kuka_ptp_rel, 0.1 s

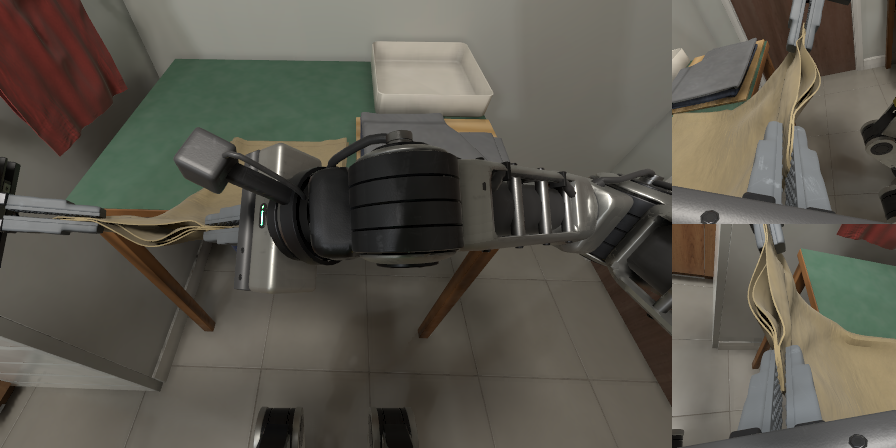R joints 61 17 -73 136 37 -72 8, 297 120 973, 33 77 -55, 88 -4 48, 5. L joints 61 102 -79 119 -16 60 49, 310 262 971, 15 -93 -34, -87 4 -49, 5. Torso joints 355. Base. Head 0 53. Camera 114 0 1220, 61 0 -79, 0 -100 0

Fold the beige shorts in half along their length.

R: PTP_REL {A1 -0.02, A2 0.08, A3 0.03, A4 -0.12, A5 0.10, A6 0.15, A7 -0.10}
R: GRIP(0.0)
L: PTP_REL {A1 -0.02, A2 -0.16, A3 0.03, A4 -0.13, A5 -0.05, A6 0.00, A7 0.09}
L: GRIP(4.4)
SET_base({forward -11.6, left 0.0, turn_left 0.00})
